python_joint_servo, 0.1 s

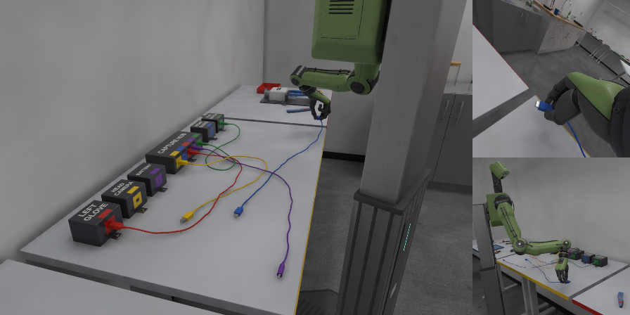R joints 7 34 80 -109 125, 364 -500 69, 5 -7 -100, -70 -71 1, 10, tips 15 35 124, 24 61 125, 6 59 125, -10 43 56. Torso joints 872. Base. Camera -292 829 517, 60 -69 -41, -76 -65 -1
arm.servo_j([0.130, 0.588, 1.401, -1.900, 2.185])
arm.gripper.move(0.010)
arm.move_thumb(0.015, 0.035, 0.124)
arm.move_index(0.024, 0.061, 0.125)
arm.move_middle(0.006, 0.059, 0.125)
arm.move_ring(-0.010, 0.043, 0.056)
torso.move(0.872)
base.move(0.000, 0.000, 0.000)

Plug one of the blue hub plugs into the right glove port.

arm.servo_j([0.131, 0.587, 1.400, -1.900, 2.186])
arm.gripper.move(0.000)
arm.move_thumb(0.017, 0.053, 0.117)
arm.move_index(0.022, 0.051, 0.121)
arm.move_middle(0.006, 0.052, 0.121)
arm.move_ring(-0.010, 0.042, 0.056)
base.move(0.000, 0.000, 0.003)
